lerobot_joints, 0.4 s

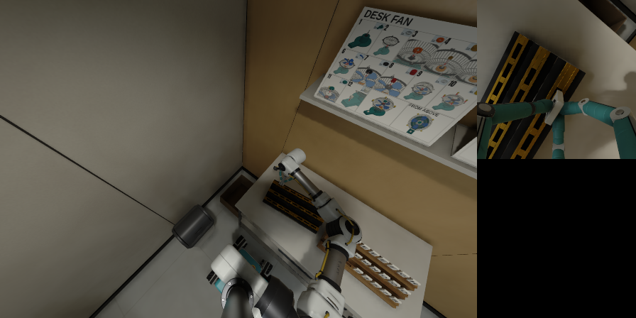R joints 79 3 -83 82 78 -94 69, 572 138 158, -1 1 -100, 99 15 -1, 3, tips 0 -10 198, 4 5 197, -4 5 197. Torso joints 434. Base. Camera 36 45 1127, 41 37 -83, 67 -74 0
{"j1.pos": 78.8, "j2.pos": 2.9, "j3.pos": -82.9, "j4.pos": 82.2, "j5.pos": 78.1, "j6.pos": -94.4, "j7.pos": 69.5, "grip.pos": 2, "thumb_x.pos": 0.0, "thumb_y.pos": -10.5, "thumb_z.pos": 197.6, "index_x.pos": 3.7, "index_y.pos": 5.3, "index_z.pos": 197.2, "middle_x.pos": -3.8, "middle_y.pos": 5.3, "middle_z.pos": 197.1, "t1.pos": 433.7, "forward.pos": 0.0, "left.pos": 0.0, "turn_left.pos": 0.0}

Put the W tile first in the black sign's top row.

{"j1.pos": 78.1, "j2.pos": 3.1, "j3.pos": -83.3, "j4.pos": 82.3, "j5.pos": 77.4, "j6.pos": -93.9, "j7.pos": 69.5, "grip.pos": 23, "thumb_x.pos": 0.0, "thumb_y.pos": 17.8, "thumb_z.pos": 185.1, "index_x.pos": -26.5, "index_y.pos": -15.6, "index_z.pos": 178.3, "middle_x.pos": 26.3, "middle_y.pos": -15.5, "middle_z.pos": 178.3, "t1.pos": 433.7, "forward.pos": 0.0, "left.pos": -0.1, "turn_left.pos": 0.0}
